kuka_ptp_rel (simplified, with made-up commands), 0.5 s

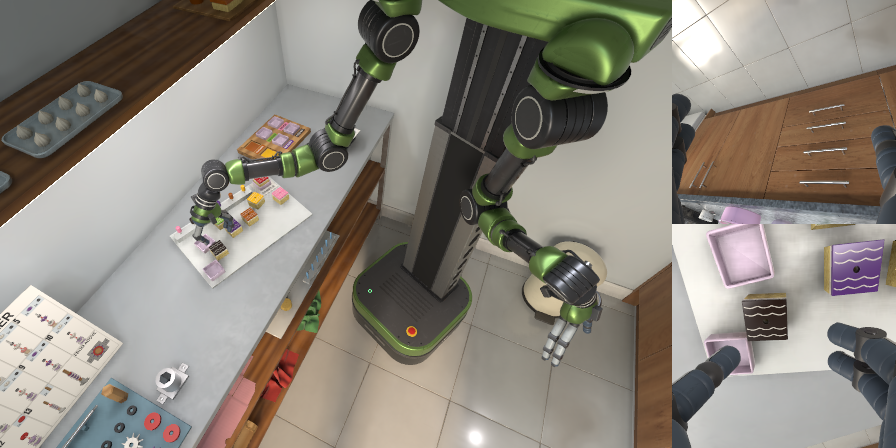R joints 22 21 79 17 -63 152, 626 -407 112, -1 0 -100, -100 -5 1, 64, tips 0 -41 145, 12 39 146, -12 40 146. L joints 61 -18 138 -39 -108 -76, 175 521 214, 21 37 -90, -97 16 -16, 126, tips 0 75 145, 12 -74 147, -12 -74 147. Torso joints 714. Base. Camera 773 397 1119, -37 -46 -81, -75 66 -3

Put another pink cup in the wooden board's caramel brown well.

R: PTP_REL {A1 -5.51, A2 7.80, A3 -17.94, A4 -2.53, A5 11.44, A6 3.81}
R: GRIP(64.1)
L: PTP_REL {A1 0.16, A2 -0.07, A3 0.08, A4 0.08, A5 0.08, A6 -0.09}
